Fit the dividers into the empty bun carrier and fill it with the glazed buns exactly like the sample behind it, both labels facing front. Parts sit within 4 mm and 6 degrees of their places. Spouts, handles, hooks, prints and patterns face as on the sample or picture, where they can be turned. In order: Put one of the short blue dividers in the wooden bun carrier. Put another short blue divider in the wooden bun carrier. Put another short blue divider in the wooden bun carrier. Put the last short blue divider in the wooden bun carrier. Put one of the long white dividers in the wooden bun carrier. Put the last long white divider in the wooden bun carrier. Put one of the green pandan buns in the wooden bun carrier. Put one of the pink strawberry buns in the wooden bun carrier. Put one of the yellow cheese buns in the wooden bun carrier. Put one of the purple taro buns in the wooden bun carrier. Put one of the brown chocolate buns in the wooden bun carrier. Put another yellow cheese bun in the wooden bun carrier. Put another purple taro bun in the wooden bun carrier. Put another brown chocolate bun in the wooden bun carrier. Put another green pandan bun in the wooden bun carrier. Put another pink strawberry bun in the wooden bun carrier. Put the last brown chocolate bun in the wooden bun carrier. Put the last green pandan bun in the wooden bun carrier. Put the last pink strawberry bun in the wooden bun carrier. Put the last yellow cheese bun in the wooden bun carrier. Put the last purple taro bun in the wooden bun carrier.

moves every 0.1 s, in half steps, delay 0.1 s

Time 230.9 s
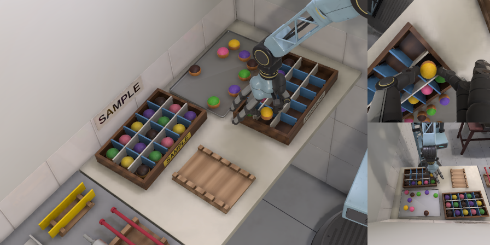C551 R526863547495600499401495485040t500466676i530613667m500530678r470611667e589707500

R498486500499500506500t500497500i500501499m500503500r500501499
R494476499499500514500i500503498m500504500r500503498
R484480497497500524500t500499500i500507494r500508494
R473488494495500530500i500509493r500509493
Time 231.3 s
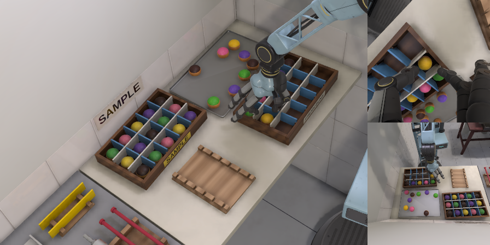C551 R525860547488599498402488485045t500464676i530614666m500532678r470612666e592706499

R470494495496502528500i500508493r500509493
R476496499497502522500i500506495r500506495
R486498499497500514500r500504497
Ri500502498r500503498
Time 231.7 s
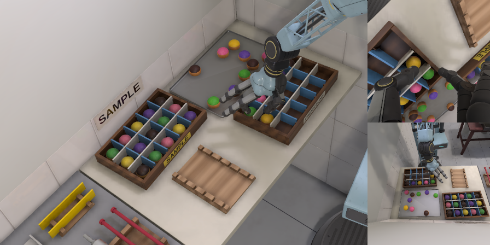C551 R518859546470595496406470486046t500464676i530624658m500534678r470622659e597705501

hold
Rr500501499
Ri500501499
hold
